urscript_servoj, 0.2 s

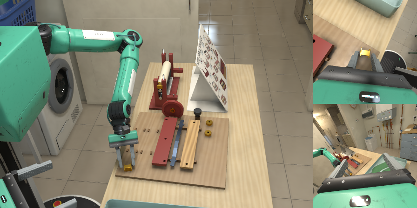R joints -5 47 51 125 -68 75 -20, 430 -428 445, 69 71 -16, 70 -70 -11, 110. L joints 68 37 -106 120 -134 43 24, 432 16 38, 16 -52 -84, -95 -30 0, 38. Torso joints 708. Base. Camera 737 -846 984, -15 79 -60, 99 14 -7
servoj([-0.0890, 0.8189, 0.8891, 2.1896, -1.1860, 1.3006, -0.3471]) # right
rq_move(0) # right
servoj([1.1948, 0.6545, -1.8572, 2.0928, -2.3378, 0.7544, 0.4145]) # left
rq_move(167) # left
set_torso([0.708])
set_base([0.000, 0.000, 0.0000])

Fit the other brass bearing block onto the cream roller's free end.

servoj([1.1915, 0.6556, -1.8554, 2.0962, -2.3507, 0.7584, 0.4186]) # left
rq_move(213) # left
set_base([0.000, 0.000, -0.0004])
